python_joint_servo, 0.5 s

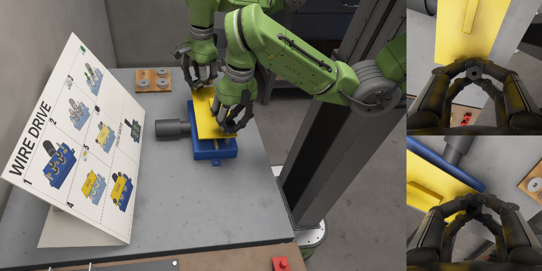R joints -30 -34 85 55 129 135 -144, 395 -18 119, 0 0 -100, 55 -83 0, 0, tips 19 -6 144, 18 7 145, -18 4 144, -18 -7 145. L joints -10 -40 56 102 105 165 130, 336 153 119, 0 -1 -100, -96 -26 0, 0, tips 19 7 146, 18 -4 145, -18 -8 146, -18 5 145. Torso joints 811. Base. Camera 498 650 635, -13 -66 -74, -99 13 6
right.servo_j([-0.521, -0.594, 1.483, 0.964, 2.258, 2.357, -2.514])
right.gripper.move(0.000)
right.move_thumb(0.019, -0.006, 0.144)
right.move_index(0.018, 0.007, 0.145)
right.move_middle(-0.018, 0.004, 0.144)
right.move_ring(-0.018, -0.007, 0.145)
left.servo_j([-0.170, -0.702, 0.981, 1.788, 1.832, 2.881, 2.267])
left.gripper.move(0.000)
left.move_thumb(0.019, 0.007, 0.146)
left.move_index(0.018, -0.004, 0.145)
left.move_middle(-0.018, -0.008, 0.146)
left.move_ring(-0.018, 0.005, 0.145)
torso.move(0.811)
base.move(0.000, 0.000, 0.000)

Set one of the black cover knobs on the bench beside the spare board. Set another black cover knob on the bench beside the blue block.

right.servo_j([-0.510, -0.601, 1.496, 0.977, 2.232, 2.394, -2.440])
right.move_thumb(0.018, -0.002, 0.142)
right.move_index(0.018, -0.003, 0.141)
right.move_middle(-0.018, -0.005, 0.140)
right.move_ring(-0.018, 0.004, 0.140)
left.servo_j([-0.166, -0.725, 1.062, 1.730, 1.833, 2.880, 2.242])
left.move_thumb(0.019, -0.006, 0.140)
left.move_index(0.018, 0.011, 0.137)
left.move_middle(-0.018, 0.010, 0.136)
left.move_ring(-0.018, -0.011, 0.137)
